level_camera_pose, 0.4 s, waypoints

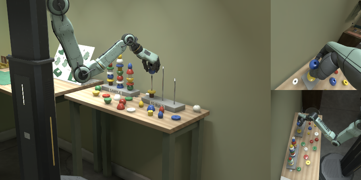R 103 523 2208, 11 91 41, 95 2 -30, 24, tips 20 25 149, 20 83 150, 8 54 76, -14 52 67. Camera 738, 0 28 96, 100 0 0
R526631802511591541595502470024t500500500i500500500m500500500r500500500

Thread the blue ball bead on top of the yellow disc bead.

R526639802511591541595502470009t502520496i503482495
